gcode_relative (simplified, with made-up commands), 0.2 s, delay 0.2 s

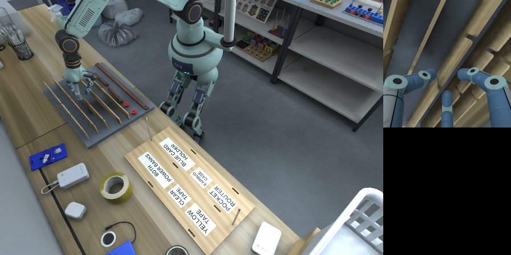R 566 -215 84, 17 -4 -98, 95 -26 18, 38, tips 0 -27 146, 23 13 147, -23 13 147. Base. Camera 973 638 810, -54 -33 -78, -52 86 0

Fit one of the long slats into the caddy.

G91 G1 X-2.2 Y0.4 Z-8.2 A0.0 B0.0 C0.0 S37.7
